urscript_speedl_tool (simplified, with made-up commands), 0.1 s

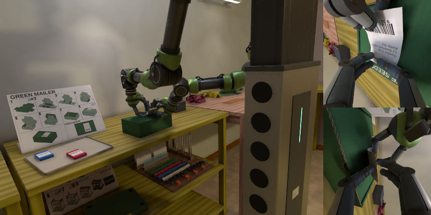R -56 251 1132, -68 27 69, -19 -96 19, 10, tips 0 -15 145, 12 13 146, -12 13 146. L -112 277 1191, 45 77 46, -55 64 -54, 5, tips 0 7 142, 12 -15 147, -12 -15 147. Base. Camera 373, -1 21 98, 100 7 0

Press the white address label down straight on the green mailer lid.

right: speedl(in_tool([0.000, 0.000, 0.000, 0.00, 0.00, 0.00]), a=5)
right: rq_move(233)
right: set_thumb([0.000, 0.000, 0.000])
right: set_index([0.000, 0.000, 0.000])
right: set_middle([0.000, 0.000, 0.000])
left: speedl(in_tool([0.000, 0.000, 0.000, 0.00, 0.00, 0.00]), a=5)
left: rq_move(204)
left: set_thumb([0.000, 0.023, 0.006])
left: set_index([0.000, 0.000, 0.000])
left: set_middle([0.000, 0.000, 0.000])
set_base([0.000, 0.000, 0.00])
